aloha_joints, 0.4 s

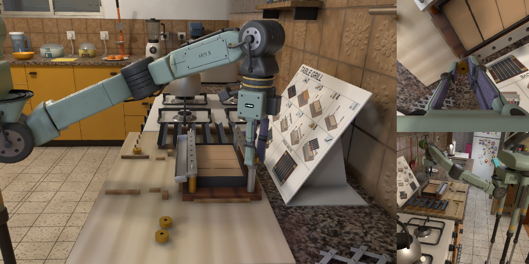R joints -8 111 80 62 -105 -108 -14, 767 -262 116, 0 0 -100, 70 72 0, 23. Torso joints 579. Base. Camera 481 -860 401, 25 91 -34, 97 -26 1
[-0.133, 1.936, 1.404, 1.087, -1.829, -1.884, -0.251, 0.19, 0.579, 0.000, 0.000, 0.000]

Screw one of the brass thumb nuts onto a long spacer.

[-0.130, 1.901, 1.347, 1.087, -1.780, -1.913, 0.742, 0.11, 0.579, 0.000, 0.000, 0.000]
